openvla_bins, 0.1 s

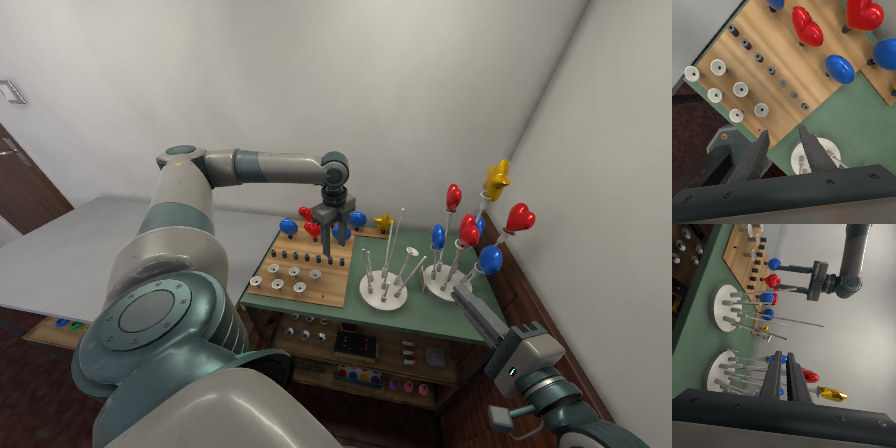R 264 148 476, -21 -51 84, -2 -85 -52, 9. L -5 72 705, 0 80 60, 71 -42 56, 54. Base. Head 46 38. Camera 650, 0 -79 -62

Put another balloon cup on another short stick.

128 128 128 128 128 128 19 117 140 134 129 133 133 108 128 128 128 128 128
